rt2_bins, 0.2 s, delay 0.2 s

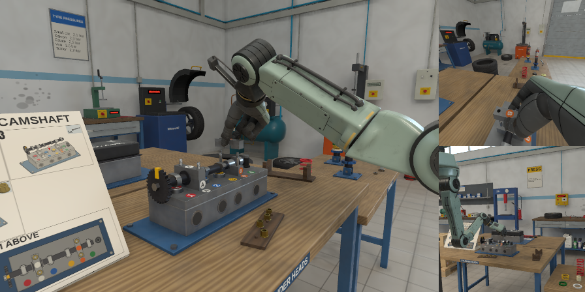R 620 71 1029, 55 19 -81, 33 -94 0, 6, tips 19 38 148, 21 73 150, 8 54 76, -14 52 67. Camera 11 483 1138, 84 -52 -17, -53 -85 -1

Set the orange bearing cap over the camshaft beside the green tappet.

0 128 128 128 128 128 128 255 128 128 128 128 128 128 128 128 128 128 128 128
